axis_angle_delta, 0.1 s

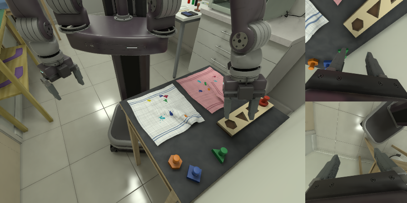R 300 -164 872, 1 0 -100, -87 50 -1, 94. L 412 440 907, 30 22 -93, 20 94 28, 55. Base. Camera 693 180 1256, -67 -2 -74, -5 100 2

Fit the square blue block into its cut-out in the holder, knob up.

right position: -0.1 0.0 0.0
left position: 2.3 -1.9 -0.2; rotation: -0.55 0.10 0.83 12.7
base: 0.0 0.0 0.0
